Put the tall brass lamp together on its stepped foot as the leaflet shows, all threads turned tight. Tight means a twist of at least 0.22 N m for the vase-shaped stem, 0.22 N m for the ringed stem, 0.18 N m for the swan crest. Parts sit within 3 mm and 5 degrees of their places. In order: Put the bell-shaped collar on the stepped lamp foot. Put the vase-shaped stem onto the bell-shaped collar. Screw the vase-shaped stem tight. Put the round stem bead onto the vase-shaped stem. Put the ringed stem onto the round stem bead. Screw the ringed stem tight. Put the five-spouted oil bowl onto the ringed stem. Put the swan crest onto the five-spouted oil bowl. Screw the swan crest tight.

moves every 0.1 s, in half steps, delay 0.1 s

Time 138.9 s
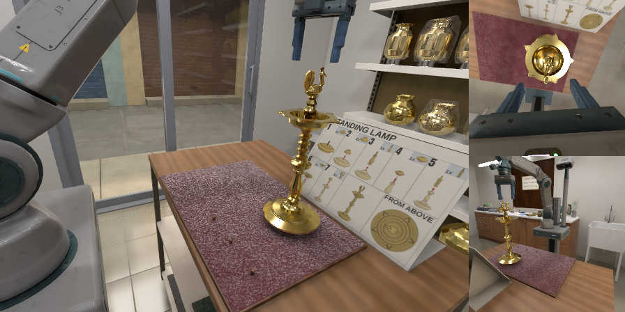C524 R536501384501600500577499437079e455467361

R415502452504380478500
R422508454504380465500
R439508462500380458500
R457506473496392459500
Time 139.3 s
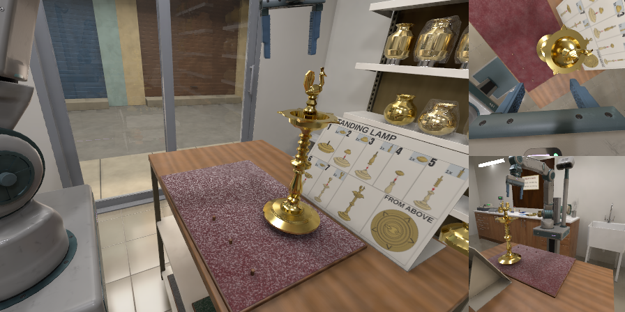C524 R520501375516598508597483515079e432449341

R478502490496432472500
R493500498
hold
hold
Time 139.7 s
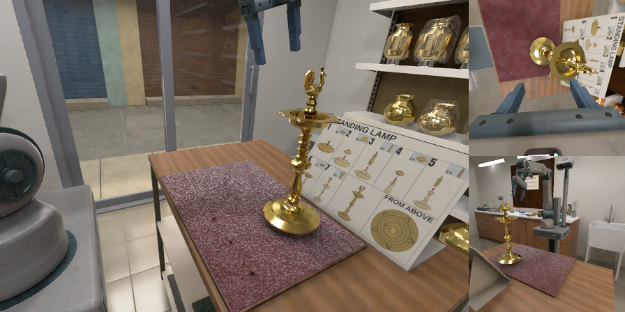C524 R516502373527595516580469552079e424444319

hold
hold
hold
hold
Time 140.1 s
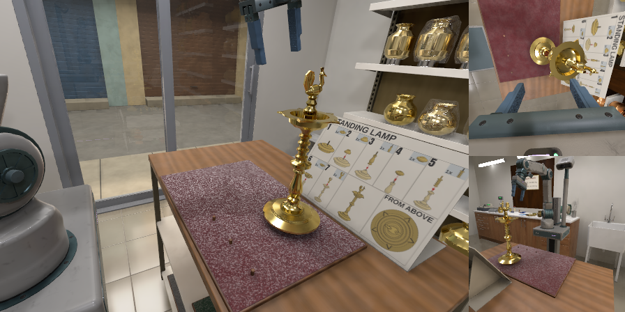C524 R516502373527595515580469551079e424444320

hold
hold
hold
hold
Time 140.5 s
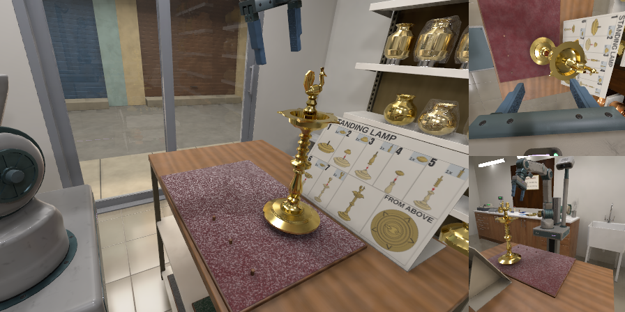C524 R516502373527595515580469551079e424444320

hold
